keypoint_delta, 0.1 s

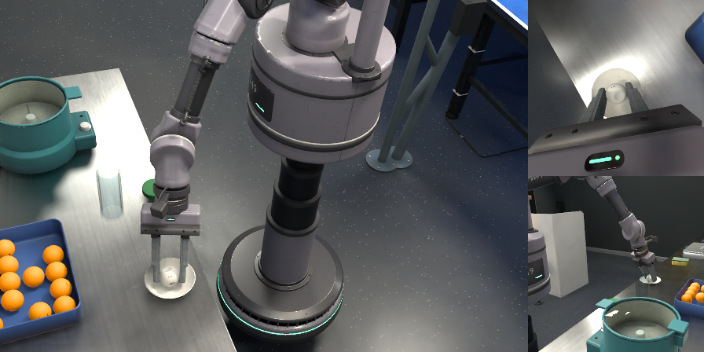R -89 1046 785, 2 91 -42, -100 0 -5, 39. Camera 1077, 6 69 72, 100 -9 0

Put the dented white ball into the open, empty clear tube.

R499484502494500499503500501
